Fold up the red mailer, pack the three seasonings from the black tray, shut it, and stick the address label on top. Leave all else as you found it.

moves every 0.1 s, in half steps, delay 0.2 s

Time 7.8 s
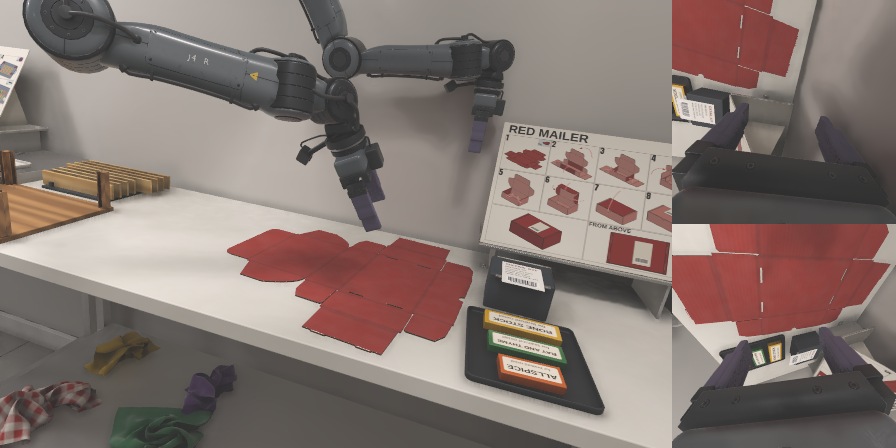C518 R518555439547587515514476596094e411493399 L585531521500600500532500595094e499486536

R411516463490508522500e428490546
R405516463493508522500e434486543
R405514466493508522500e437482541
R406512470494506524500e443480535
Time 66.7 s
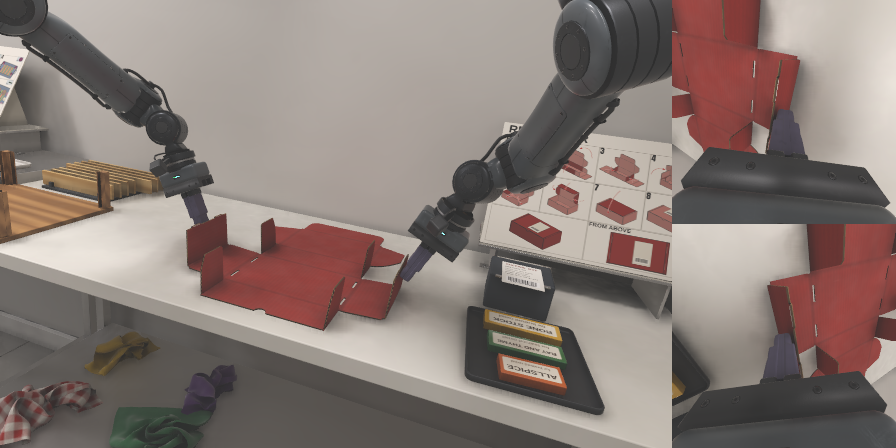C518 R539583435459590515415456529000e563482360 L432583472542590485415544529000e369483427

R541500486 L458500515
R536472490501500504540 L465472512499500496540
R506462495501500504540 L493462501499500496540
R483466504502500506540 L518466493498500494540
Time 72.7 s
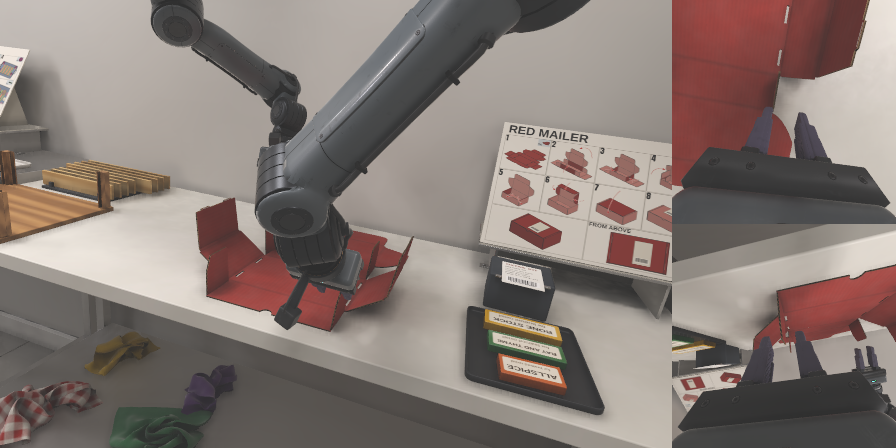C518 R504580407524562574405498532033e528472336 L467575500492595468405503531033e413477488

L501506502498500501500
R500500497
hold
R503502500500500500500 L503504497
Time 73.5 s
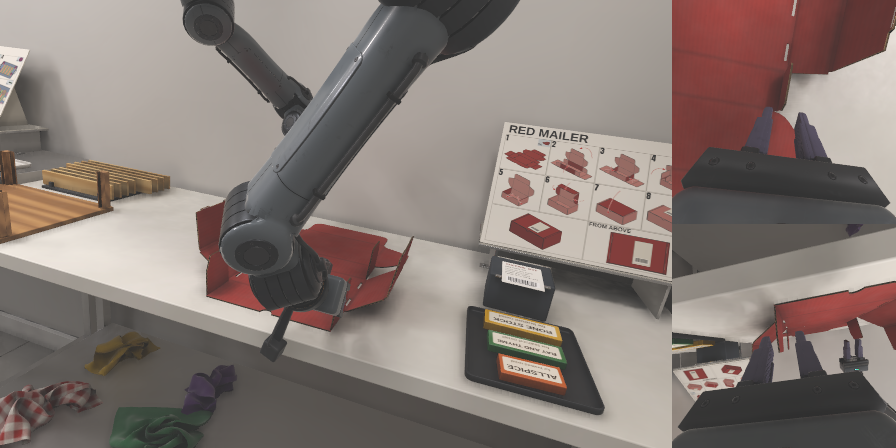C518 R503584406527555579405500532033e516477344 L471581500489593466405500532033e429475489

R506518529 L494538487
R507514520500500500467 L497528490500500500467
L500514494
hold
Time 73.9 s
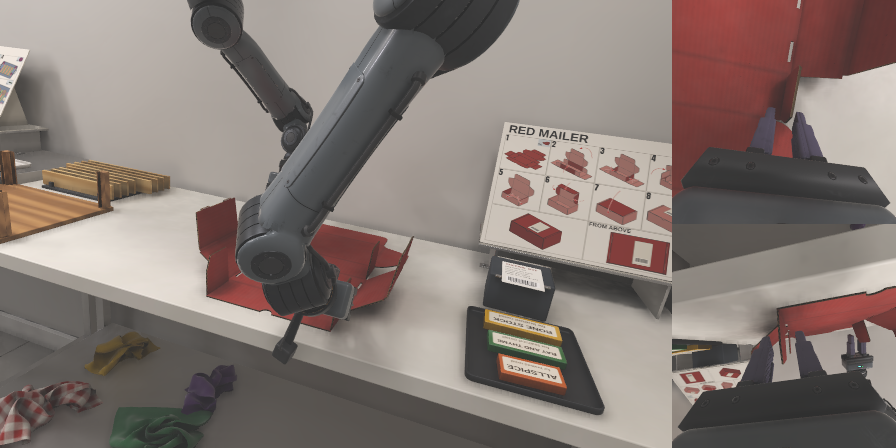C518 R505588411527554580405500532029e516480348 L471589496488594467405500532019e434476485

L499502498
R501498502494500502500 L500502500502500499500
R504492507481500506500 L499500498509500498500
R506488513469500510500 L498496494519500494500
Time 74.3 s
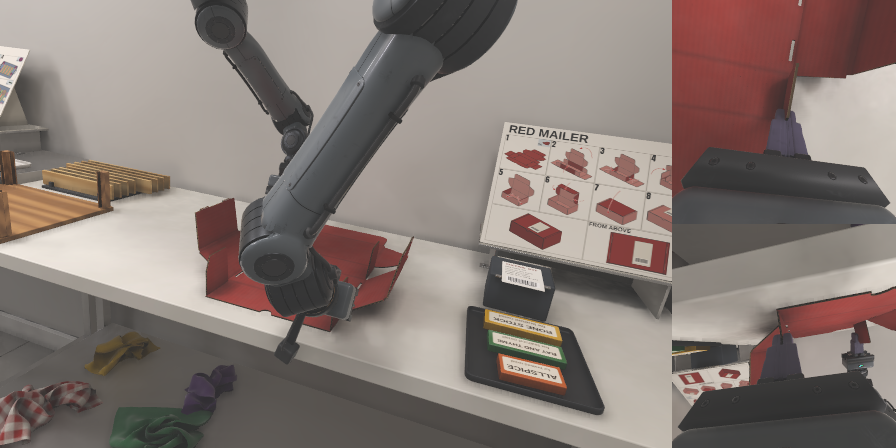C518 R506588412527555579405500532002e516481349 L471590496488594467405500532002e436476485

R507484518458500515500 L495492491526500491500
R507482523451500516500 L495488488532500488500
R509482529445500518500 L493488485536500487500
R510484536439502524500 L492486481542500485500e391502480
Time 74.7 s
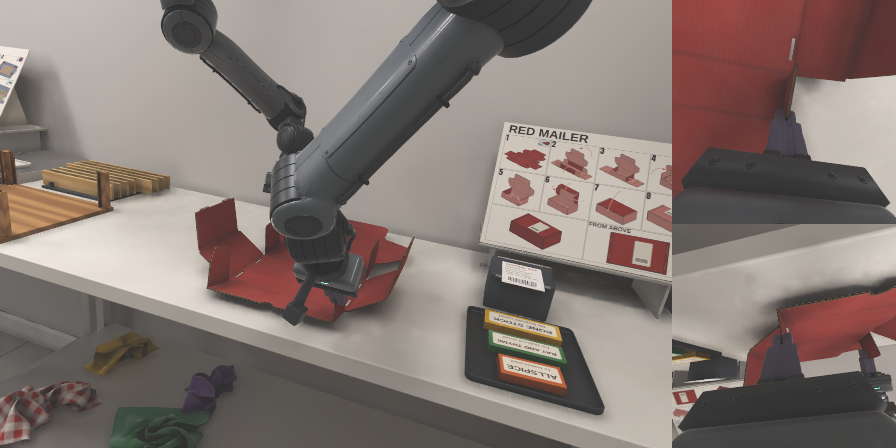C518 R507585415521576561405501532002e527476341 L471588495492598480405499532002e421480484

R512486542437502525500 L492486478545500482500
R512492542440500522500 L492488472545502482500
R512498542446502520500 L492490470544502484500
R513504539449502517500 L491494468539500485500
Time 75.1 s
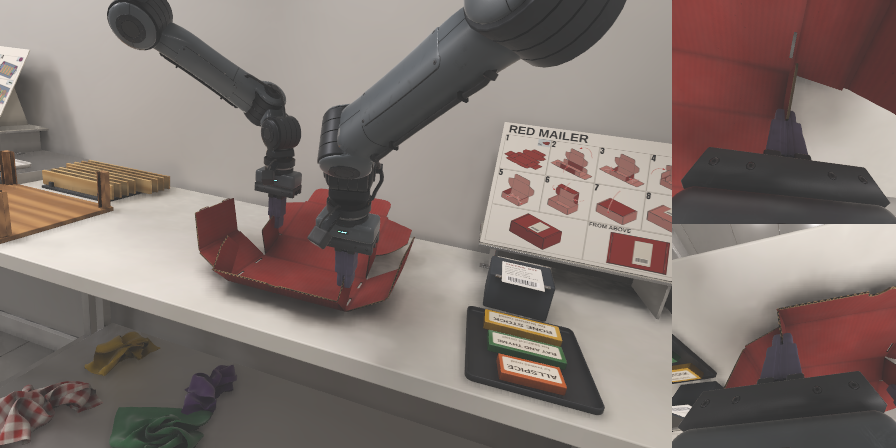C518 R509582422507598518405501531002e534478343 L469584492503599512405499532002e398481480

R511508538452502518500 L490498467535502486500e503480531
R512510535453504516500 L490502464534502487500e537486537
R509514532459504514500 L488506465534502487500
R507516526464504513500 L487510464535502488500
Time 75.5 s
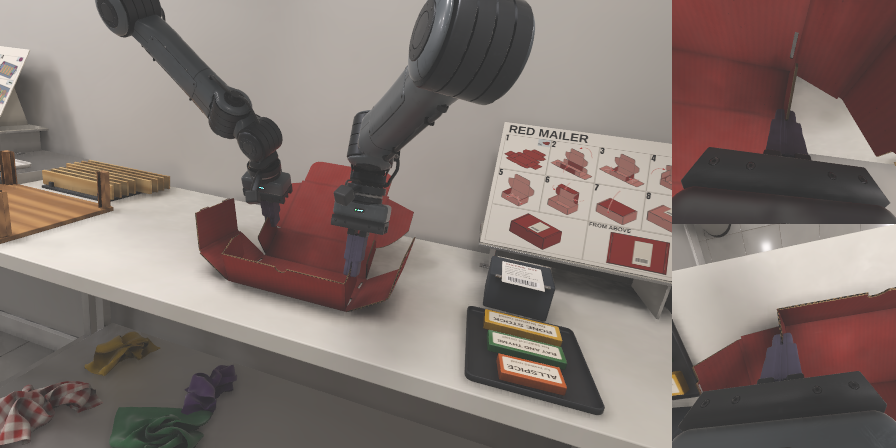C518 R512582429493597475405501530002e526488359 L468580487514589544405499531002e391476483

R504516523474502509500 L488512468533502490500e594532477
R502514514494502502500 L489516472529502491500e553554433
R500512513509502498500 L491516474526502491500e515564400
R501512510515502495500 L490516477525500492500e501556399
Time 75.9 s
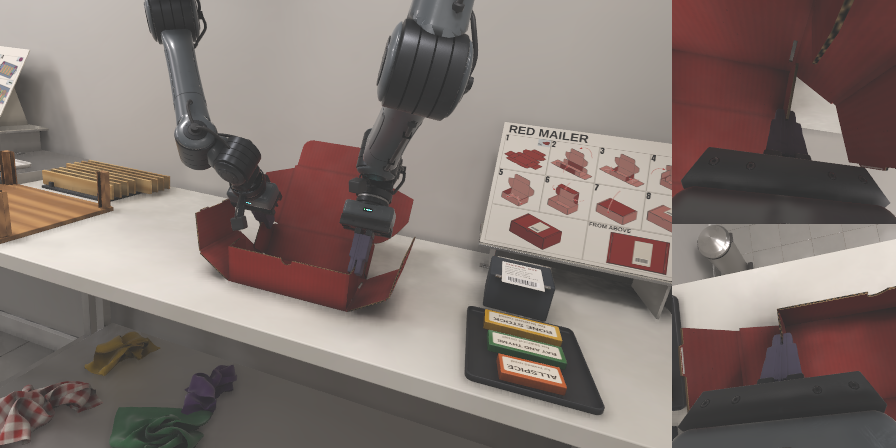C518 R513583434484585450405500531002e520494381 L466579481522571567405500531002e411478486

R501512510516502494500 L493516485516500494500e498536428
R499510508517502496500 L495516491509502498500e497518460
R499510508517502496500 L507514486503502497500e483516459
R499510508516502494500 L517514483502502496500e454522431
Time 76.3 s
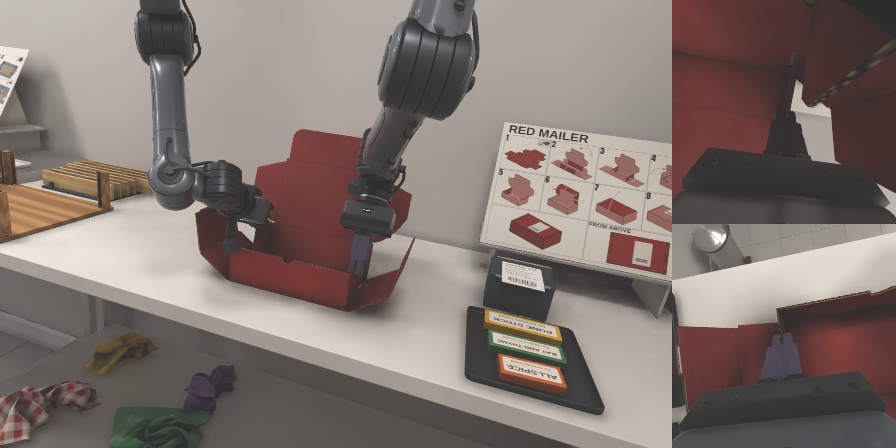C518 R514584434485588455405500531002e520494380 L465580477526556578405500531002e415490467

R499510508516502494500 L508512491505502496500e433520413
R499510508517504496500 L492510497506504498500e446510428
R499510508517504496500 L487508498507504499500e475504456
R499510508516502494500 L490508498507500499500e500504469
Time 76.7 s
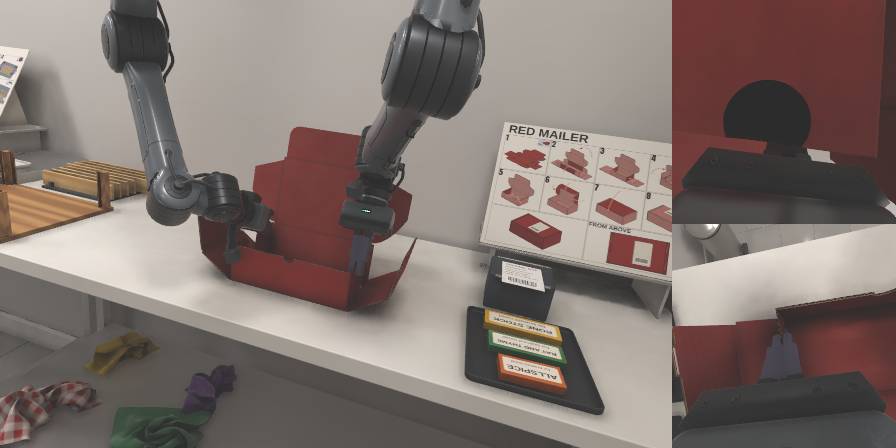C518 R514584435488591461405500531002e521493376 L465581476527550582405501531002e407494451

R499510508522502492500 L492510494510498497500e518506453
R499510508531502490500 L494510490516498494500e535506430
L495510488515500495500e538504433
R500510506507502499500 L498508491507500499500e525502458
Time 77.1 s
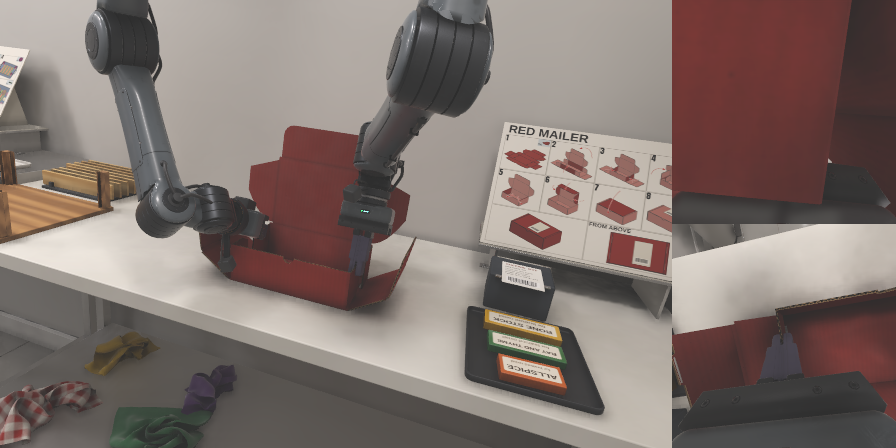C518 R514585436491596472405500531002e522492372 L464582475529541586405500532002e407495441

R500510506 L499506493504500499500
hold
hold
R498504504
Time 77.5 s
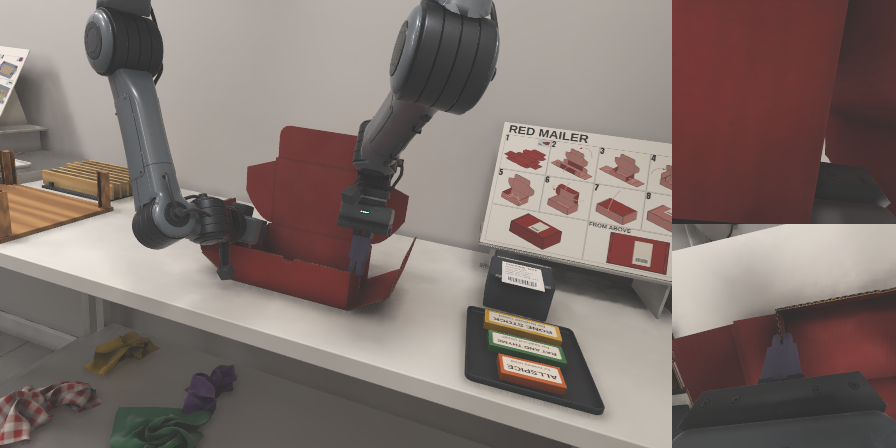C518 R514585436492596475405500531002e522491369 L464582474530536588405500532002e411496433

R498500504504502499522
hold
hold
R500500503
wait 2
R499502498502500499500
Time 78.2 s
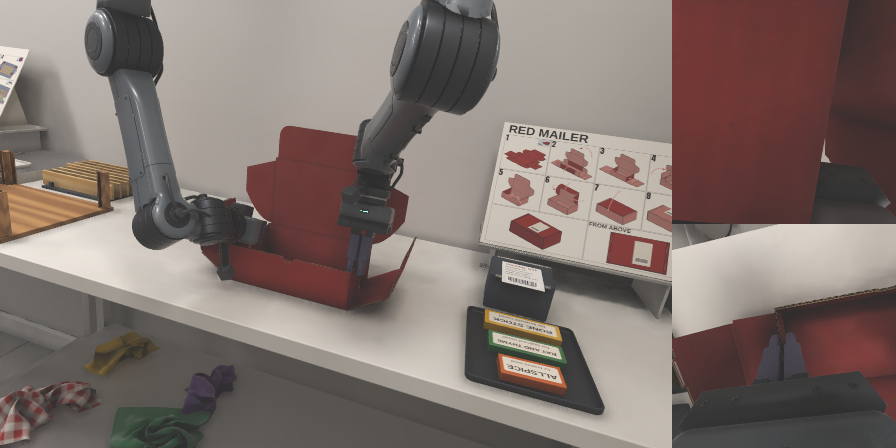C518 R514584437492597476405500532016e523491369 L464582474529536588405500532002e411496433

hold
R500498497
R502480496
R503460495502500499533
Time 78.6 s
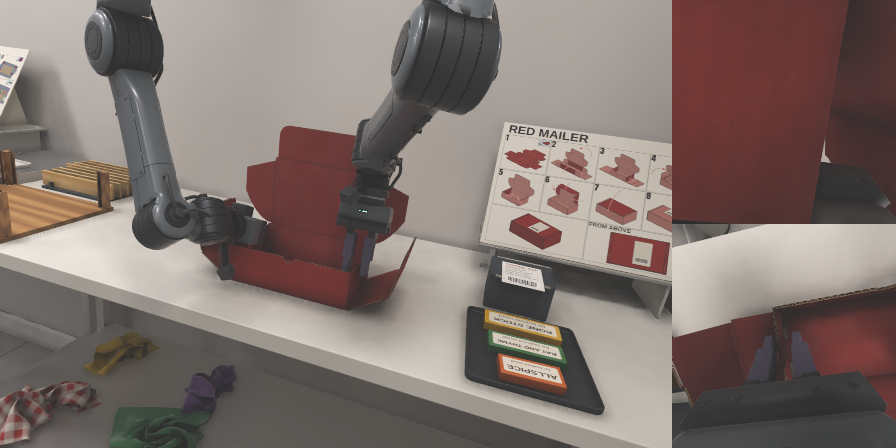C518 R514584437492597477405500532024e523491369 L464582474529536588405500532002e411496433

R509432495510500497500
R517414496519500494500
R534428500535500488500
R546452505549500484500
